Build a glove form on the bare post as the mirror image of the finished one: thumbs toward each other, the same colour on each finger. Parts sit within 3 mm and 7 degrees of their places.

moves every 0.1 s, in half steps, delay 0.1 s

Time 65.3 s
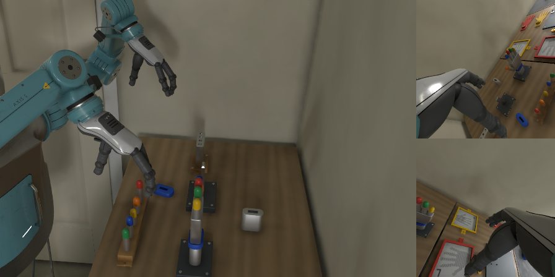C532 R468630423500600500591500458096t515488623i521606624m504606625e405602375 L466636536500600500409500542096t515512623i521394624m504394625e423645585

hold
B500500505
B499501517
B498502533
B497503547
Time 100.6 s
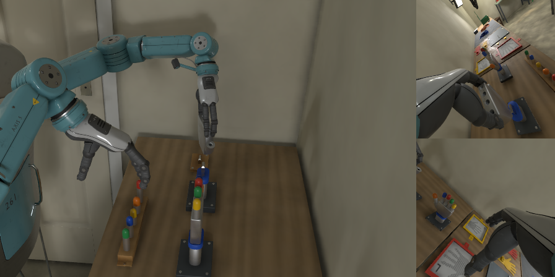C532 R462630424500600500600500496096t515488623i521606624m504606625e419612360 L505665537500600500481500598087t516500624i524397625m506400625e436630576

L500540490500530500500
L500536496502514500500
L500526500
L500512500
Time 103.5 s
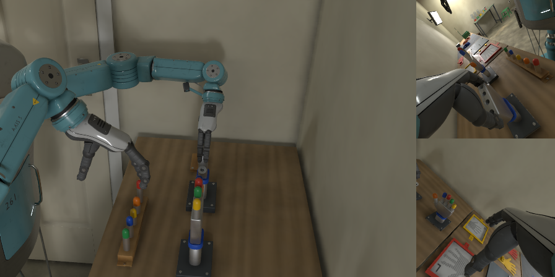C532 R462630424500600500600500496096t515488623i521606624m504606625e419612360 L505685535498600500504500600087t516500624i524397625m506399625e442641571

hold
L500504500
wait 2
L500502500t500477500i500509502m500514500
L500500500t500494501i500502501m500503501
L500498500t500501500i500499500m500499500
L500496500t500501500i500499500m500499500
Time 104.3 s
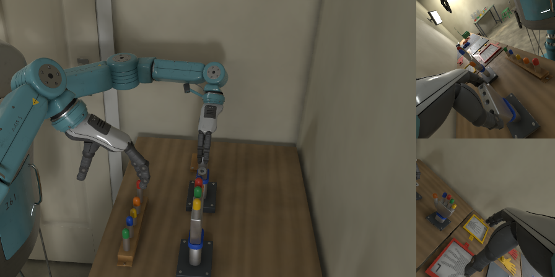C532 R462630424500600500600500496096t515488623i521606624m504606625e419612360 L505686535497600500504500600089t516501624i524396625m506399625e442641570

L500492502t500501500i499500500m500498500e498490500
L500486500t500501500i500499500m500497500e500484498
L500470500t500508499i500499500m500496500
L500460500t500509499
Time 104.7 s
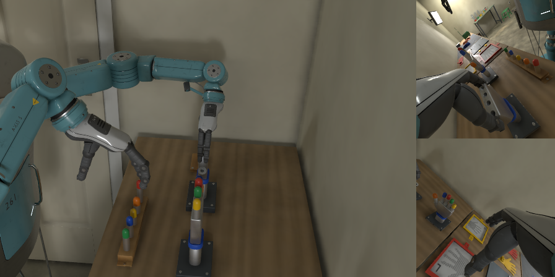C532 R462630424500600500600500496096t515488623i521606624m504606625e419612360 L505684536497600500504500600094t515504624i524394624m506396625e442639570

L500470500
hold
L500498500i500499500
hold
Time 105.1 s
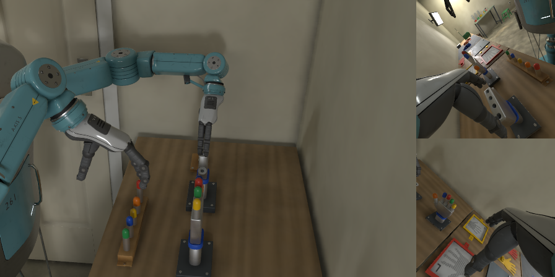C532 R462630424500600500600500496096t515488623i521606624m504606625e419612360 L505678536497600500504500600096t515513623i524395625m506394625e442637569

L500496498t500496501i500504501m500503500
L496484496500494500500t500491502i500510501m500508500
L488470490500484500500t500488501i500514501m500512500
L470468476500470498500t500486501i500512500m500512500
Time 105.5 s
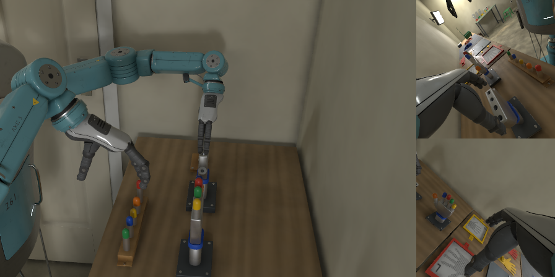C532 R462630424500600500600500496096t515488623i521606624m504606625e419612360 L505676535497600500501500600091t515507624i524402626m506399625e442636570

L452476462500460498500t500489500i500511500m500512500
L436498450500456498500t500489500i500511500m500512500
L428522440500456498500t500489500i500511500m500512500e438492560
L426540438498462500500t500490500i500511500m500512500e450496544
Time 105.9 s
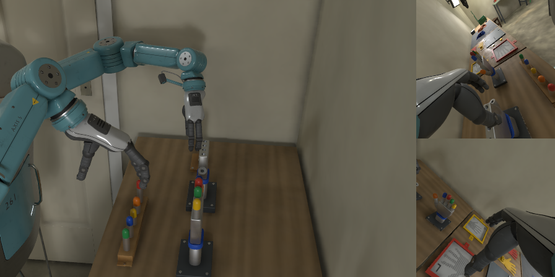C532 R462630424500600500600500497096t515488623i521606624m504606625e419612360 L494673526499600501472499596061t515492625i524417626m506415625e431634583

L426550440498466500500t500491500i500505500m500505500e464500530
L430558442498468500500t500498500i500504500m500505500
L432562444500470500500t500498500m500504500
L436564446500470500500m500501500
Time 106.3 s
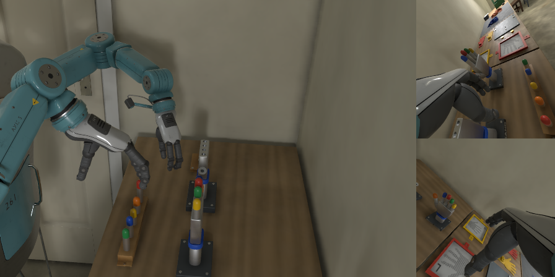C532 R462630424500600500600500496096t515488623i521606624m504606625e419612360 L479684514500600500449500586045t515484625i524425626m506423625e422633590

L436566448500470500500t500491499i500505499m500504499
L438570450498470502500t500499500i500501500m500501500
L442570452498470500500t500499500
L450564458500472500500i500498500
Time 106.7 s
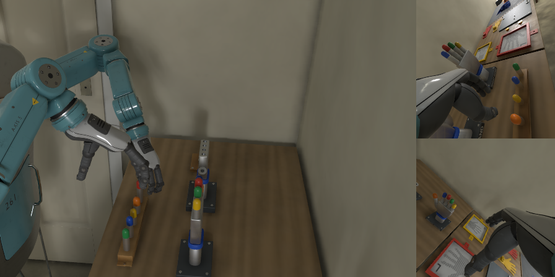C532 R462630424500600500600500496096t515488623i521606624m504606625e419612360 L465699503500600500431499573037t515479624i524428625m506427625e425635589

L462556466500476500500
L478544478498484500500
L490534490e514518486
L498520500500498500500e506506492
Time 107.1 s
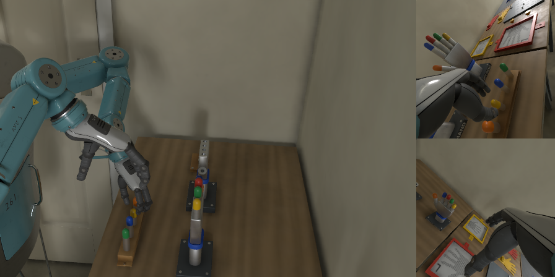C532 R462630424500600500600500496096t515488623i521606624m504606625e419612360 L458710496500600500421500562039t515480625i524426625m506426625e432642583

hold
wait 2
L500500500
L500502500t500497500i500502500m500502500
L498512500t500494500i500504500m500505500
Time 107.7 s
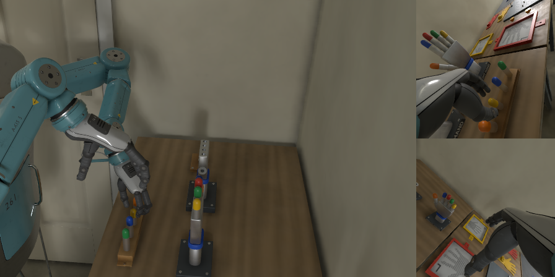C532 R462630424500600500600500496096t515488623i521606624m504606625e419612360 L457712497500600500421500562039t515480625i524426625m506426625e433643582

L498522498i500504500m500505500
L498528498500500498500t500495500i500504500m500505500
L498526500t500495500i500504500m500505500
L498516500t500495500i500504500m500505500
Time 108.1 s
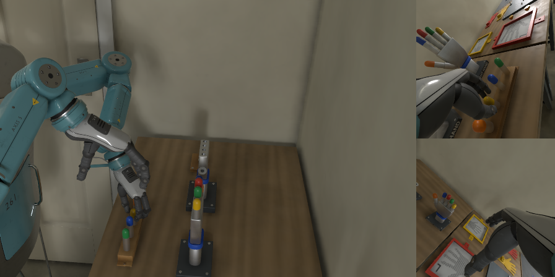C532 R462630424500600500600500496096t515488623i521606624m504606625e419612360 L457716496500600500421500562027t515474625i524431625m506432625e433646582

L500506500t500495500i500504500m500505500
Lt500495500i500504500m500505500
Lt500495500i500504500m500505500
Lt500495500i500504500m500505500
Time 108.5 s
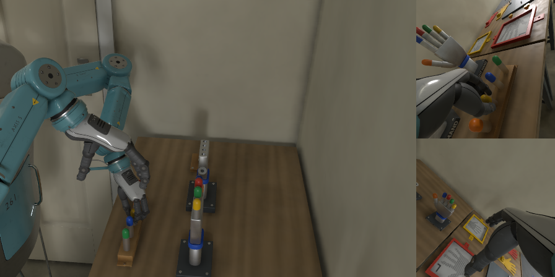C532 R462630424500600500600500496096t515488623i521606624m504606625e419612360 L457718496501600500421500562016t516468625i524436625m506438626e433648582

Lt499500499i500504500m500500499
Li500505500
Li500505500
Li500505500
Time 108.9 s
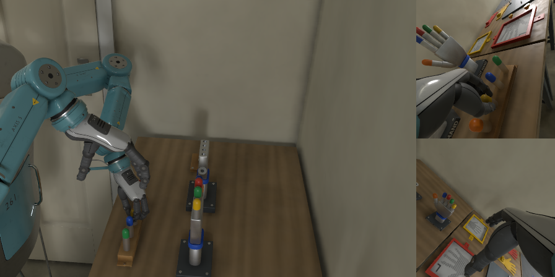C532 R462630424500600500600500496096t515488623i521606624m504606625e419612360 L457718496501600500421500562014t515468624i524441625m506438625e433648582

Lt500498500i500500499
Lt501493498i500501499m500502499
hold
Lt501493498i499502499m500503499
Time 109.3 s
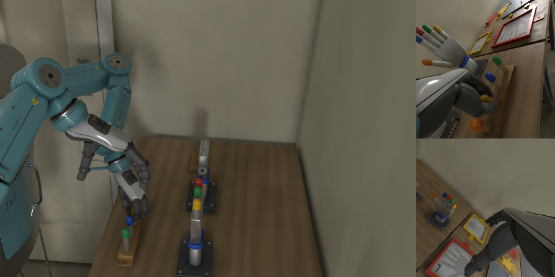C532 R462630424500600500600500496096t515488623i521606624m504606625e419612360 L457718496501600500421500562012t515467624i524442625m506439625e433648582

Lt501493499i499504499m500504499
hold
Lt501493498
Lt501491497i499505498m500505498
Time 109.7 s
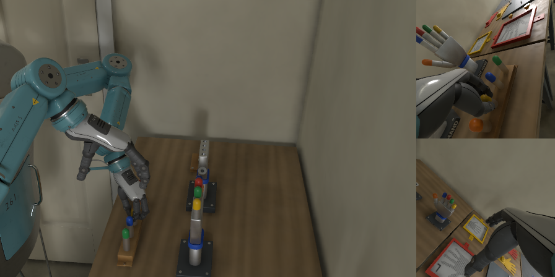C532 R462630424500600500600500496096t515488623i521606624m504606625e419612360 L457718496501600500421500562011t515466624i524443625m506439625e433648582

hold
Lm500506498
L500498500t501490497
L500486500
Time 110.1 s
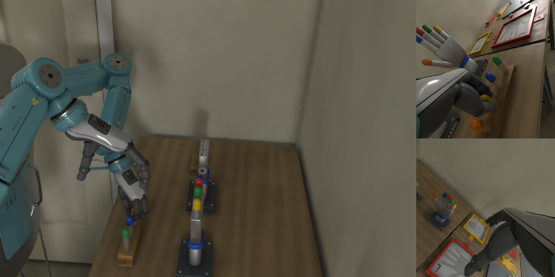C532 R462630424500600500600500496096t515488623i521606624m504606625e419612360 L457718496501600500421500562010t515466624i524443625m506439625e433648582

L502472500
L504464504i499505499
L510458510t501489497
L522446520
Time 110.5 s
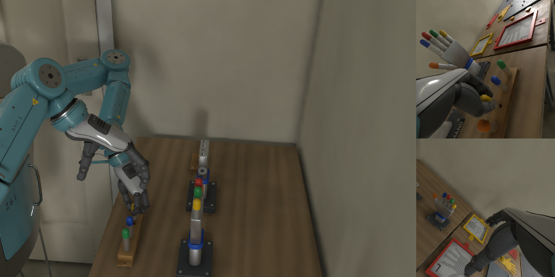C532 R462630424500600500600500496096t515488623i521606624m504606625e419612360 L458712497501600500421500562010t515466624i524443625m506439625e433645583

L536432528500498502500e472452522
L540422536500496502500m500507497e466448524
L540416538500492500500t501488497e466458522
L540416544500488500500i499506498e466466520
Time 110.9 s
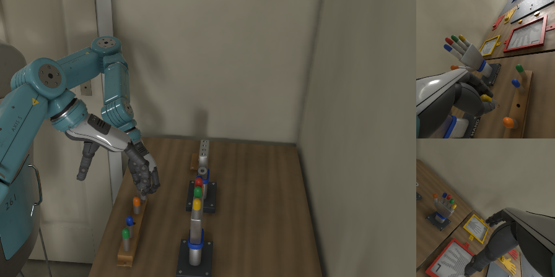C532 R462630424500600500600500496096t515488623i521606624m504606625e419612360 L465697503500600500420500560010t515466624i524443625m507439625e427636587

L544418550500484500500t501488496m499507497
L548428556500482500500
L556438560502482500500
L564446564502484500500
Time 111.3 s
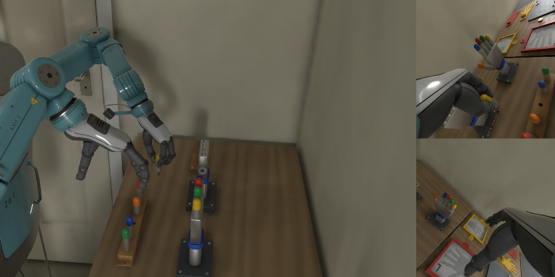C532 R462630424500600500600500497096t515488623i521606624m504606625e419612360 L475680514500600500413500550009t515466624i524444625m506439625e420630591

L566454566500484500500
L568460566500486500500
L570464568500488500500
L572470566500490500500
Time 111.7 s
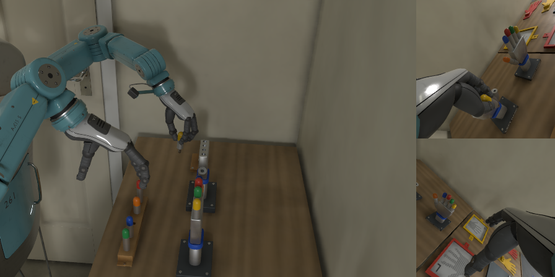C532 R462630424500600500600500496096t515488623i521606624m504606625e419612360 L490670529499600500409500540009t515466624i524444625m506439625e418629592

L568474562502490498500e512490488
L556482552e512490488
L544488540500496498500
L526504524500496500500
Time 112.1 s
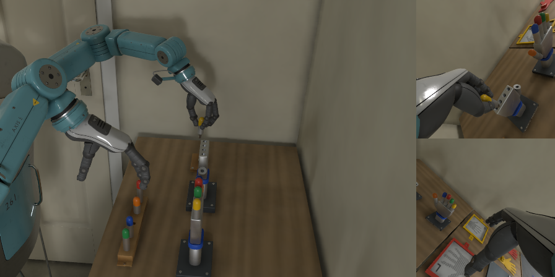C532 R462630423500600500600500496096t515488623i521606624m504606625e419612360 L503666541500600500406500535009t515466624i524444625m506439625e420627590

L510518510
L504516502
L502510500
hold
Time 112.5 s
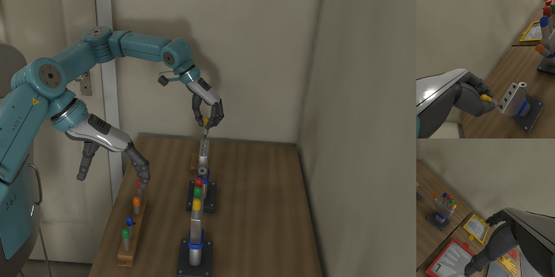C532 R462630424500600500600500496096t515488623i521606624m504606625e419612360 L506668543500600500406500534009t515466624i524444625m506439625e422628589

hold
hold
L498502500500500496500
L496504500502500492500
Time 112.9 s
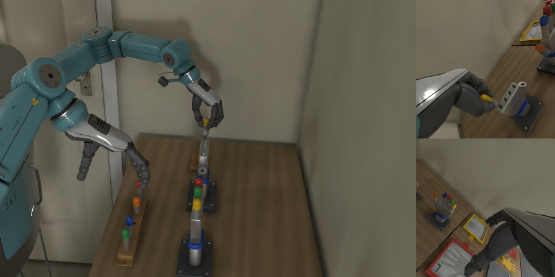C532 R462630424500600500600500496096t515488623i521606624m504606625e419612360 L506668543500600500406500534009t515466624i524444625m506439625e422628589

L496506500502500490500
L498506498
L498510500
L500512500
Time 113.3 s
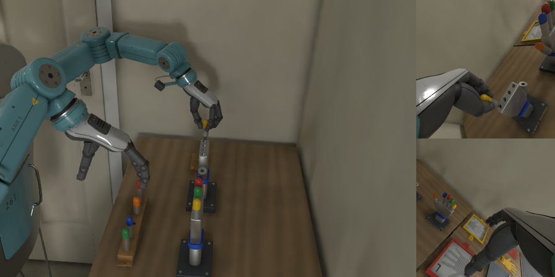C532 R462630424500600500600500496096t515488623i521606624m504606625e419612360 L505670543505600501406505534009t515466624i524444625m506439625e420630591

L500512500
L500512500
L500512500
L498512500500500498500
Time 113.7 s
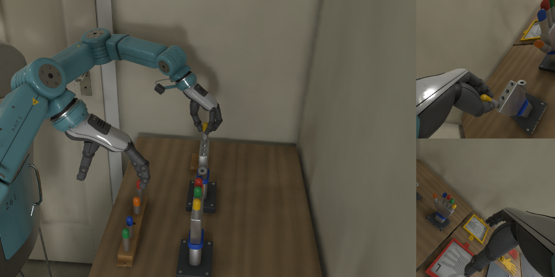C532 R462630424500600500600500496096t515488623i521606624m504606625e419612360 L505672543505600501406505534009t515466624i524444625m506439625e420630591

L498510500
L498510500
L500512500500500498500
L500510500
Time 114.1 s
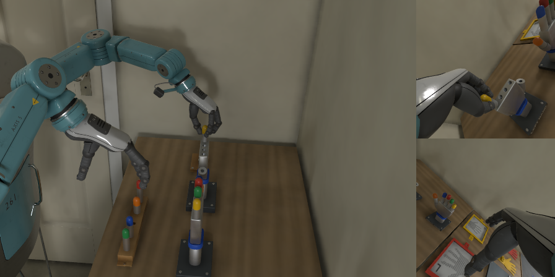C532 R462630424500600500600500496096t515488623i521606624m504606625e419612360 L505675543506600501406506534009t515466624i524444625m506439625e419632592

hold
L500504500
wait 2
L500502500t500493498i499503499m500505498
L500498500t500498500i500501500m500501500
Lt500501500i500499500m500499500
